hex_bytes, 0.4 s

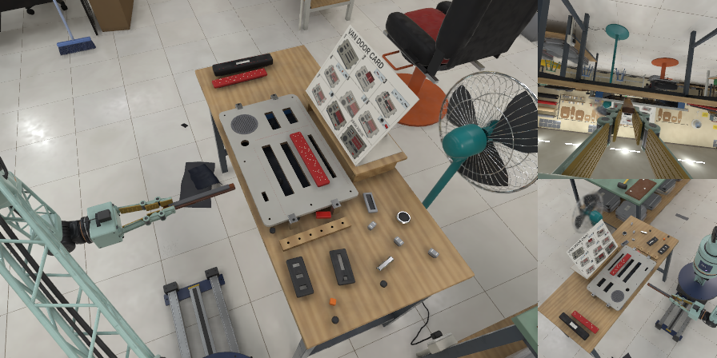R -349 1006 577, 92 7 38, -38 0 92, 25. Base. Camera 1036, 0 82 57, 100 0 0

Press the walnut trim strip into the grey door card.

80435A80B7F67FF803F13800800800
